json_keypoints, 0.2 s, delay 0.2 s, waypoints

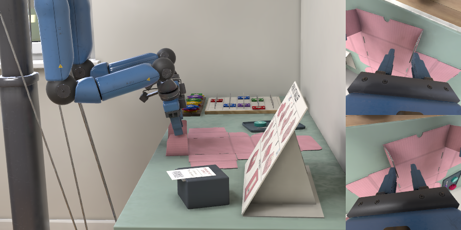R 421 -63 93, 18 32 -93, 0 95 32, 37. L 423 132 94, 18 -31 -93, 0 95 -32, 43. Base. Camera 434 -1919 517, -2 98 -20, 100 1 -4
{"right": {"points": [399.2, -100.7, 204.6, 421.1, -89.5, 83.7, 421.2, -35.9, 102.0]}, "left": {"points": [401.1, 169.6, 205.7, 423.0, 161.9, 83.9, 422.8, 102.2, 103.9]}, "base": [0.0, 0.0, 0.000]}

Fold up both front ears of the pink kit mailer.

{"right": {"points": [400.8, -64.3, 153.3, 421.8, -44.7, 34.7, 422.0, -2.8, 50.1]}, "left": {"points": [401.6, 133.8, 152.7, 422.4, 117.3, 32.9, 422.4, 69.5, 50.4]}, "base": [-0.4, 0.1, 0.000]}
